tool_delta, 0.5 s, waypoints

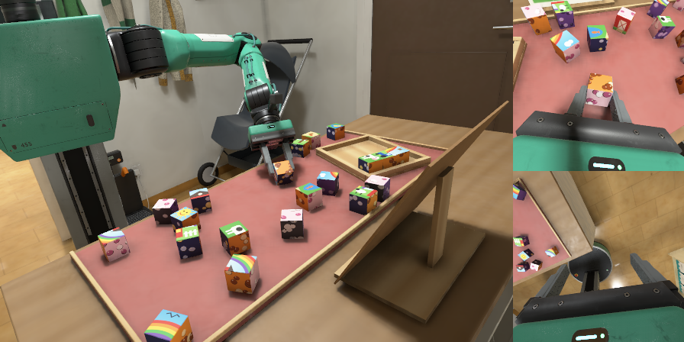R -501 55 373, 0 100 0, -89 0 -46, 110. L 23 345 775, 16 68 -72, -98 1 -21, 40. Base. Camera 385, -4 41 91, 99 11 0

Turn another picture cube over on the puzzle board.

R500500500500500500500 L488500501500499500512 B500500500
